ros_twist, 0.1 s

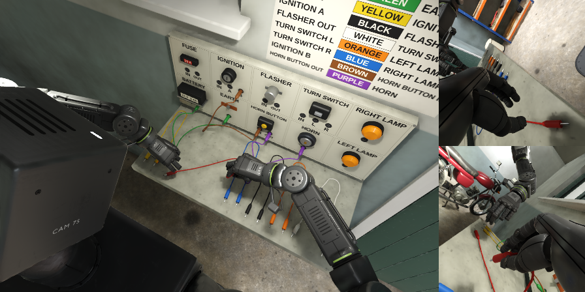R 424 -41 133, 7 50 -86, -9 87 49, 3, tips 11 30 106, 21 46 106, 5 46 106, -8 34 48, -18 34 44. L 381 153 88, 23 -6 -97, 18 98 -2, 22, tips 13 -22 104, 20 -57 106, 5 -56 105, -9 -34 55, -18 -33 50. Base. Camera 79 -193 868, 47 27 -84, 48 -88 -1

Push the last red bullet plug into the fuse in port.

right_twist: {linear: {x: -0.001, y: -0.008, z: 0.008}, angular: {x: 0.00, y: 0.00, z: 0.00}}
right_gripper: {position: 0.000}
right_thumb: {thumb_x: 0.000, thumb_y: 0.000, thumb_z: 0.000}
right_index: {index_x: 0.000, index_y: 0.000, index_z: 0.000}
right_middle: {middle_x: 0.000, middle_y: 0.000, middle_z: 0.000}
right_ring: {ring_x: 0.000, ring_y: 0.000, ring_z: 0.000}
right_little: {little_x: 0.000, little_y: 0.000, little_z: 0.000}
left_twist: {linear: {x: -0.005, y: 0.047, z: -0.066}, angular: {x: 0.04, y: 0.52, z: 0.32}}
left_gripper: {position: 0.022}
left_thumb: {thumb_x: 0.000, thumb_y: 0.000, thumb_z: 0.000}
left_index: {index_x: 0.000, index_y: 0.000, index_z: 0.000}
left_middle: {middle_x: 0.000, middle_y: 0.000, middle_z: 0.000}
left_ring: {ring_x: 0.000, ring_y: 0.000, ring_z: 0.000}
left_little: {little_x: 0.000, little_y: 0.000, little_z: 0.000}
cmd_vel: {linear: {x: 0.000, y: 0.000}, angular: {z: 0.00}}
